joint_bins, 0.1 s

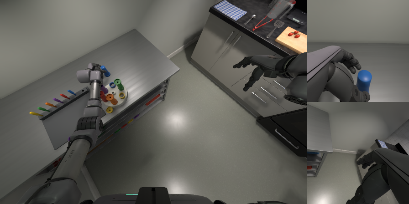R joints -9 120 130 72 -39 61, 486 -386 1226, 0 0 -100, 100 0 0, 96, tips 15 -12 123, 26 105 124, 5 106 125, -16 106 122, -40 102 103. L joints 41 12 48 5 -38 58, 749 403 944, 48 -39 -78, -63 -78 0, 54, tips 15 -13 124, 24 -81 125, 5 -81 126, -11 -40 66, -27 -37 59. Torso joints 767. Base. Head 0 69. Camera 216 0 1614, 36 0 -93, 0 -100 0

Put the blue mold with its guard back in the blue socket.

128 128 128 128 128 128 255 128 128 128 128 128 128 128 128 128 128 128 128 128 128 128 132 127 117 127 135 128 121 128 125 128 128 130 128 128 130 128 128 128 128 128 128 128 128 128 128 128 128 128
